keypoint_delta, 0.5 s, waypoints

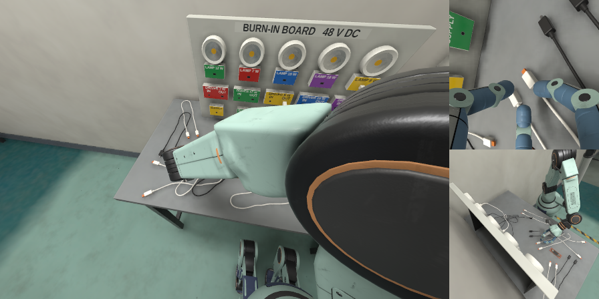R -6 474 356, 40 64 66, -34 77 -54, 26, tips 0 -21 146, 18 10 146, -18 10 147. Base. Head 10 54. Camera 1324, 0 80 59, 100 0 0

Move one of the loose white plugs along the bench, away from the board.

R520520527498506498501499502t500501500i500500499m500499499 B500500500
